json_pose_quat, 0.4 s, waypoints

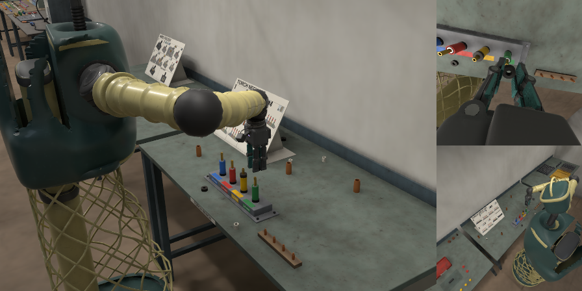R 523 -387 187, 0 0 -100, 0 -100 0, 24. Base. Camera -131 -1696 957, 33 84 -43, 92 -39 -5
{"arm": {"position": [0.523, -0.387, 0.187], "rotation": [0.002, 1.000, 0.000, 0.002], "gripper": 0.024}, "base": [0.000, 0.000, 0.000]}

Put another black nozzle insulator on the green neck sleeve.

{"arm": {"position": [0.516, -0.382, 0.168], "rotation": [0.001, 1.000, 0.000, 0.001], "gripper": 0.015}}
